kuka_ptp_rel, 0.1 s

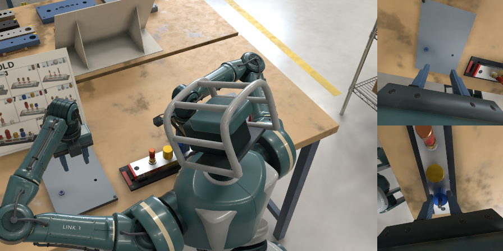R joints 103 35 -79 129 -70 97 -166, 291 -94 68, 0 0 -100, 99 -13 0, 32. L joints 123 57 -94 112 116 -104 47, 378 242 145, 1 0 -100, -19 -98 0, 50. Torso joints 255. Base. Camera -429 535 1138, 52 -47 -72, -64 -76 3

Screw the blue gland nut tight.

R: PTP_REL {A1 0.92, A2 0.14, A3 -0.92, A4 0.00, A5 0.27, A6 -0.75, A7 11.14}
R: GRIP(0.0)
